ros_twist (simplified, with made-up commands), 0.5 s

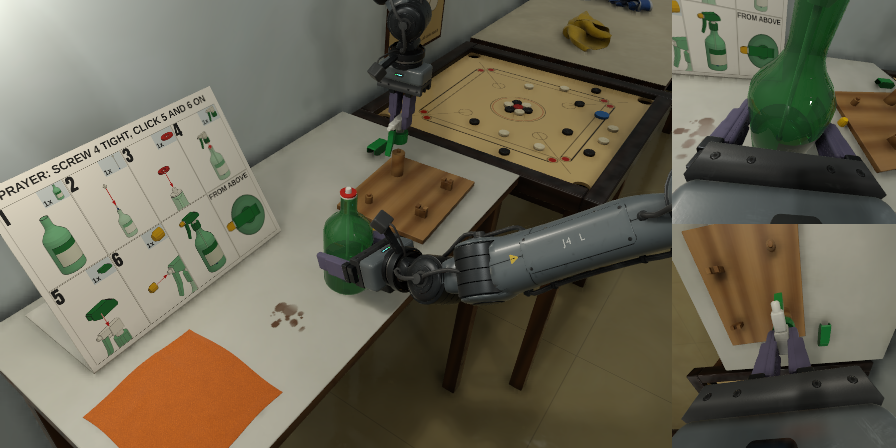R 303 -239 146, 0 0 -100, 71 -70 0, 16. L 481 46 69, 47 -81 -34, -87 -50 0, 82. Base. Camera 643 749 705, -16 -76 -63, -98 20 0

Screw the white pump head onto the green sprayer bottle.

right_twist: {linear: {x: 0.140, y: 0.142, z: 0.087}, angular: {x: -0.01, y: 0.00, z: 0.87}}
right_gripper: {position: 0.011}
left_twist: {linear: {x: 0.000, y: 0.000, z: 0.000}, angular: {x: 0.00, y: 0.00, z: 0.00}}
left_gripper: {position: 0.078}
cmd_vel: {linear: {x: 0.000, y: 0.000}, angular: {z: 0.000}}
